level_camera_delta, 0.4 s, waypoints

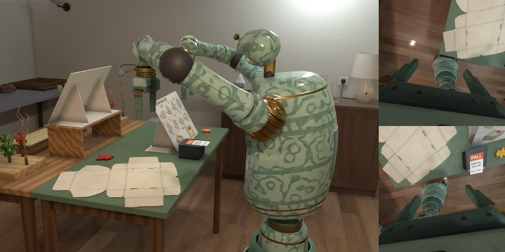R -3 286 1631, 0 100 0, 27 0 96, 110. L -142 280 1246, 0 100 0, 27 0 96, 110. Base. Camera 646, 0 25 97, 100 -2 0

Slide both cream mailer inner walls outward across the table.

R500500500500500499500 L499500500500500500500 B520489499
